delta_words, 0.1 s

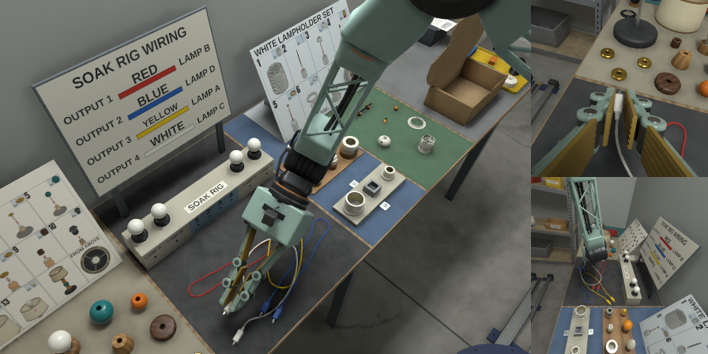R -71 858 363, -48 61 -63, -80 -1 60, 13. Base. Camera 944, 0 78 63, 100 0 0

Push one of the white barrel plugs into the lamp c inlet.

R right 15 up 4 away 40 tipnear 1 cw 13 close 13
